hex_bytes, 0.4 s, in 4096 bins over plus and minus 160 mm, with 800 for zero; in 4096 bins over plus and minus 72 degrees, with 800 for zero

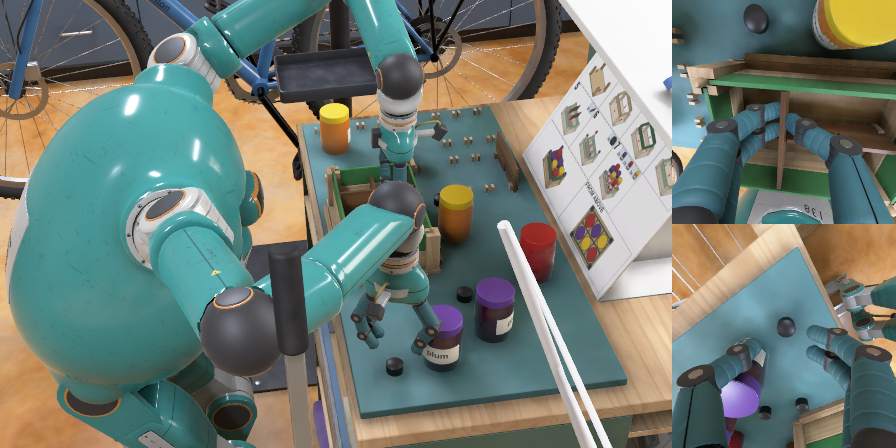R 50 975 977, 0 100 0, -92 0 38, 45, tips 0 -31 145, 12 31 146, -12 31 147. L 64 968 1329, -3 99 10, 13 10 -99, 0, tips 0 8 145, 12 -8 146, -12 -8 147. Base. Camera 1935, -2 62 79, 100 4 0

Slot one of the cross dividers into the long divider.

800800800800800800A4D80080080080080080080080080080380C86D800800800FFF80081280E80080F7F8800800800800800800
